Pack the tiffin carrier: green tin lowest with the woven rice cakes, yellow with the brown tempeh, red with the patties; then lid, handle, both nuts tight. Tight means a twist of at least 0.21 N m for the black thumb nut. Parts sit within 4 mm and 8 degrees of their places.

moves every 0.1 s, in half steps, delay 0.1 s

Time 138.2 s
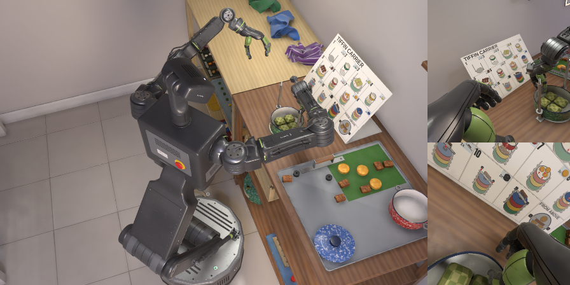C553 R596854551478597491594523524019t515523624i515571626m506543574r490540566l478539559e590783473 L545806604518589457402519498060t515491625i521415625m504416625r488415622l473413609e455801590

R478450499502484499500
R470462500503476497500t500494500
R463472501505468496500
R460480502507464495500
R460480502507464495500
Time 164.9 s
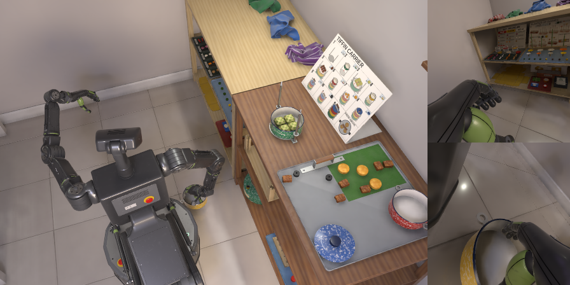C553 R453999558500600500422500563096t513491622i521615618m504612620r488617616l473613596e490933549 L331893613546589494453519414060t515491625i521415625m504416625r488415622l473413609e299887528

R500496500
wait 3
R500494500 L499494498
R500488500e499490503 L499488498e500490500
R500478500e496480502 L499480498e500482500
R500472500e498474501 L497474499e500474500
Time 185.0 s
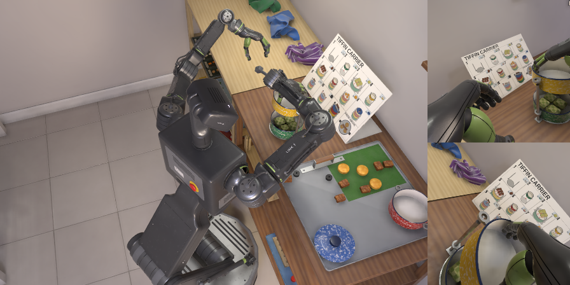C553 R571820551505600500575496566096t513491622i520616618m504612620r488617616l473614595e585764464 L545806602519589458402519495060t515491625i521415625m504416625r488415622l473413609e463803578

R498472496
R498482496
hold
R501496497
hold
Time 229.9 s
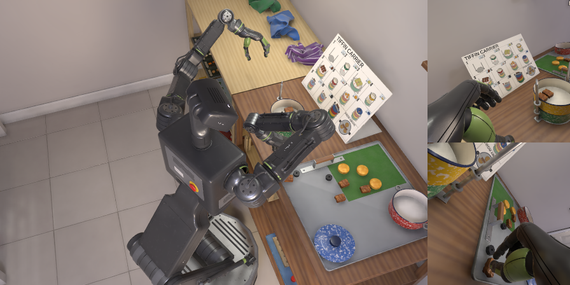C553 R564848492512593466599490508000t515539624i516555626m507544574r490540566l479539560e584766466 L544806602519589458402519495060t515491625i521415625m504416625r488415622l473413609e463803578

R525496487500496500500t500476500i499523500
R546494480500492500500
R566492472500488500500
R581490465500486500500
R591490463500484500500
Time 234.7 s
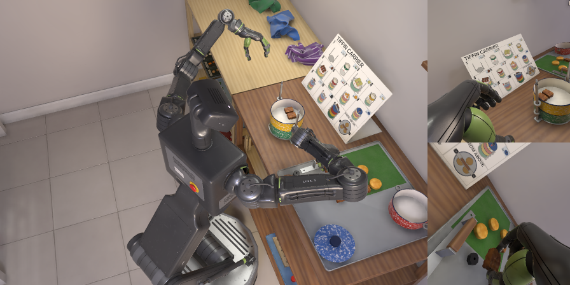C553 R604841480521594472593490536020t515523625i515571626m507544565r490541558l479541553e604775418 L545806602519589458402519495060t515491625i521415625m504416625r488415622l473413609e463803578

R415442536500500500500e479440579
R416448543e462418588
R417454549e444406594
R419462559e433414596
R424470565e435444593
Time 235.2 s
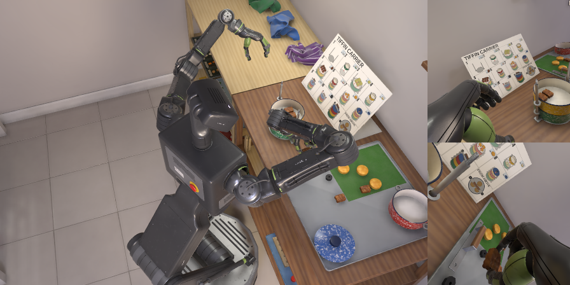C553 R584829491521593471593490536020t515523625i515571626m507545564r490542558l478541552e596758436 L544806602519589458402519495060t515491625i521415625m504416625r488415622l473413609e463803578

R431482573e445480591
R438492579e451502589
R445502585e450514587
R454508590e449522583
R471508595502500499500e460540574
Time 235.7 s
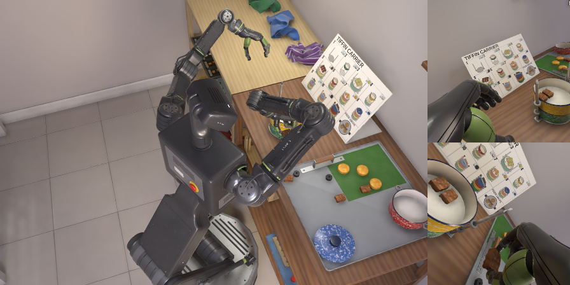C553 R566827513521593471593491536020t515523625i515571626m507545564r490542558l478541552e580752461 L544806602519589458402519495060t515491625i521415625m504416625r488415622l473413609e463803578

R492510597e480568565
R521514593e496584552
R545514585e502588540
R560512570502500499500e505576526
R560510553502500499500e503560516
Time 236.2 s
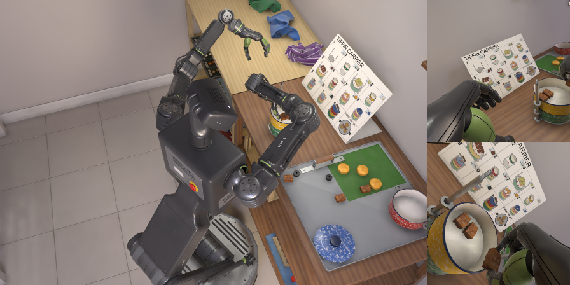C553 R569830538520593471593491535020t515522625i515571626m507545564r490542558l478541552e575769477 L545806602519589458402519495060t515491625i521415625m504416625r488415622l473413609e463803578

R547504534e502544510
R533502521e501536508
R518500507e502520504
Re501510502
hold
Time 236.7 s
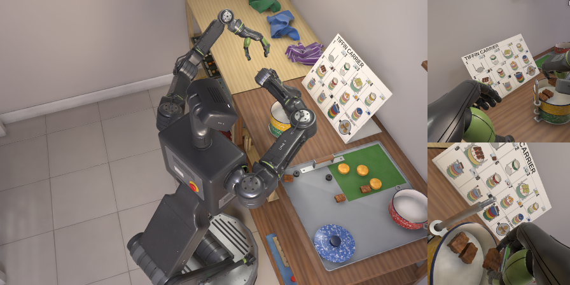C553 R578832546521593471593490535020t515522625i515571626m507545564r490542558l478541552e576780480 L544806602519589458402519495060t515491625i521415625m504416625r488415622l473413609e463803578

hold
hold
hold
R502498495
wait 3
R502508495
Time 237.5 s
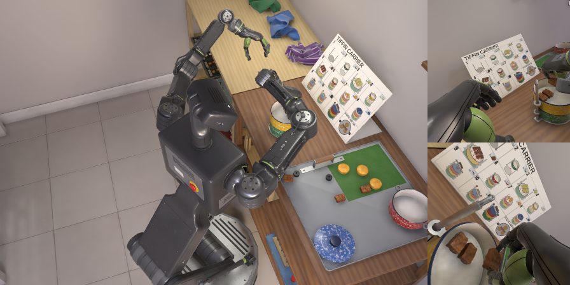C553 R578832546521594471593490535020t515522625i515571626m507545564r490542558l478541552e576780479 L544806602519589458402519495060t515491625i521415625m504416625r488415622l473413609e463803578

R505522491
R509538490e508532499
R510546489e510546498
R510544489t502507498i500493498r500501499
R509534490
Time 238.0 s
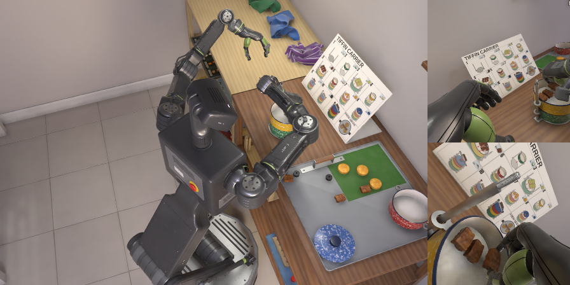C553 R580841544521594471593490535020t515522625i515571626m507545564r490542558l478541552e578786478 L544806602519589458402519495060t515491625i521415625m504416625r488415622l473413609e463803578

R505524491
R503518492t500506499i501495499
R501512493t500502500i501498500
R500506496t499499500i500501500e499514503
Rt500497500i500503500e498512505
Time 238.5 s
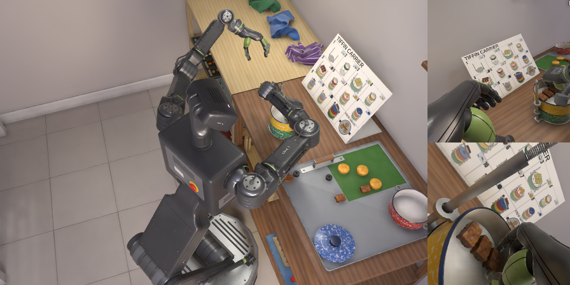C553 R582846543521594472593490535021t516522624i515571625m507545564r490542557l478541552e580791477 L544806602519589458402519495060t515491625i521415625m504416625r488415622l473413609e463803578

Rt500496500i500503500
R501498497500500500500
Rt500499500m500499503r500500502l500499502
R499496498t499500500i500501500m500499506r500500504l500500503
R497482499
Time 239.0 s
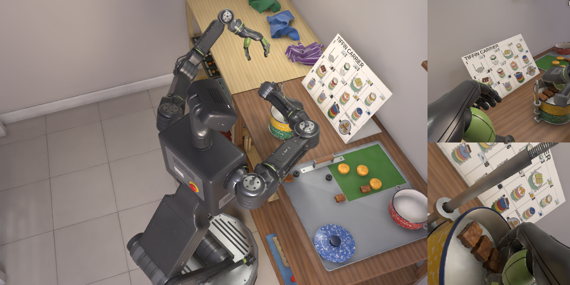C553 R582847543521594471593490535026t516518624i515574625m507544566r490542558l478541553e580792477 L544806602519589458402519495060t515491625i521415625m504416625r488415622l473413609e463803578

R497464499m500500504r500500503l500500502
R493444503m500500503l500500502
R488428503t500497500i500503500m500500503r500500502l501498503
R487416486505500502500r500500502l501498503e506448489
R494412461511502504500m500500502r500500502l501499503e524420464
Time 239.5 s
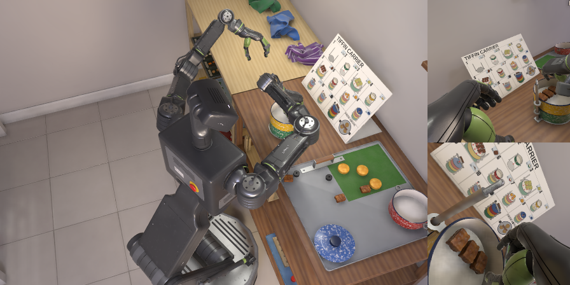C553 R580834544521594472593490535028t515517624i515577625m507543573r490542563l478540557e579787478 L544806602519589458402519495060t515491625i521415625m504416625r488415622l473413609e463803578

R505414437514502507500e535404439
R512424421515500509500r500499501l500500501e539402418
R517432412517500510500r500499501e539412403
R519440407517502510500e541438393
R525458400517502510500r500499501e547474386
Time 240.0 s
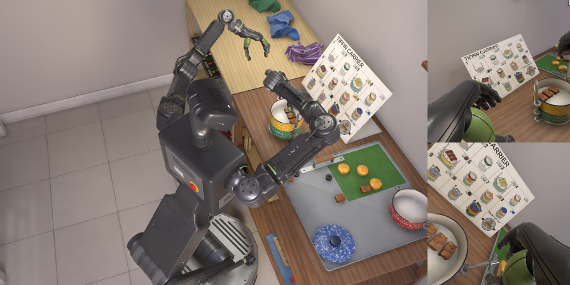C553 R582814526515598485594491534030t515515624i515578625m507543574r490541565l478539560e588763459 L544806602519589458402519495060t515491625i521415625m504416625r488415622l473413609e463803578

R532478397518502512500e551500376
R538502397518500512500r500499501e547520371
R544522399517500510500
R543534403517502508500
R543542408515502509500
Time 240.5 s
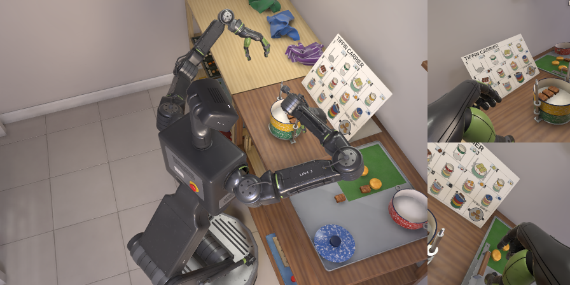C553 R592813500506600502595494532030t515515624i515578625m507543574r490540566l478539560e600764425 L545806602519589458402519495060t515491625i521415625m504416625r488415622l473413609e463803578

R544546409515500509500
R545550411517500508500
R545550413517500508500
R546552415517500508500
R547554417517502508500
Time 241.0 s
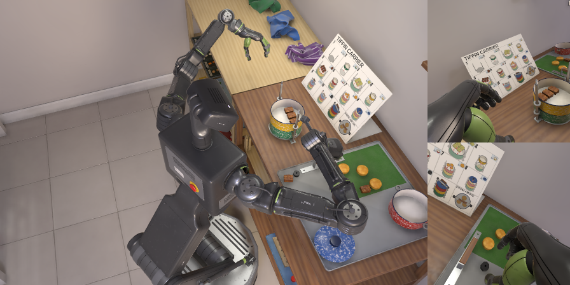C553 R604826478498598517595497531030t515515624i515578625m507543574r490540566l478539560e599781389 L545806602519589458402519495060t515491625i521415625m504416625r488415622l473413609e463803578

R546556419517502508500
R546556419517500508500
R547556421517500508500
R541556432516502506500e434522443
R531554445511502504500e454518463
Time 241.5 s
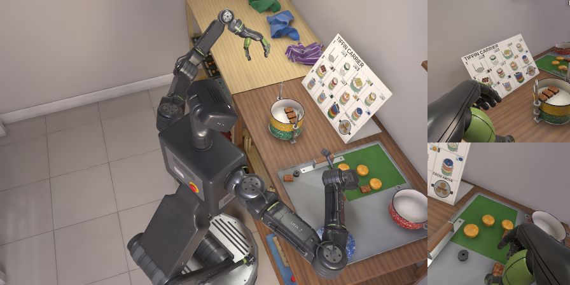C553 R618843456489594533595500530030t515515624i515578625m507543574r490540566l478539560e577794357 L545806602519589458402519495060t515491625i521415625m504416625r488415622l473413609e464803578

R517544469507500501500
R506530489503500501500
R499516498
hold
hold
